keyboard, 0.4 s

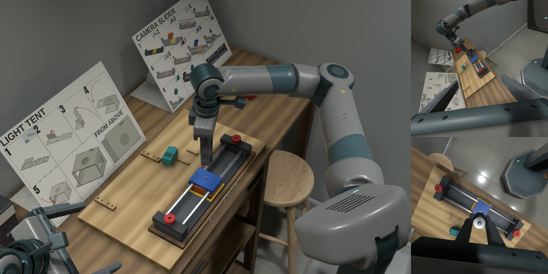R 8 1012 964, 1 100 0, -17 0 -99, 33. L -211 830 569, 41 62 67, 55 41 -72, 128. Base. Camera 1983, 0 70 72, 100 0 0

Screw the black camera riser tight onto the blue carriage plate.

R> a1 f9 s2 q2 x33
